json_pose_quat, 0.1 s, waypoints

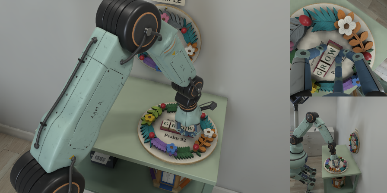R 415 -260 37, 12 -14 -98, -99 0 -12, 23, tips 0 -42 147, 8 3 146, -7 3 146. Base. Camera -280 -272 812, 72 19 -67, 29 -96 4
{"arm": {"position": [0.415, -0.260, 0.037], "rotation": [0.007, 0.700, -0.708, 0.094], "gripper": 0.023, "thumb": [0.000, -0.042, 0.147], "index": [0.008, 0.003, 0.146], "middle": [-0.007, 0.003, 0.146]}, "base": [0.000, 0.000, 0.000]}

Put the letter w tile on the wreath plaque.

{"arm": {"position": [0.413, -0.258, 0.034], "gripper": 0.009, "thumb": [0.000, -0.035, 0.147], "index": [0.006, -0.001, 0.144], "middle": [-0.005, -0.002, 0.144]}}
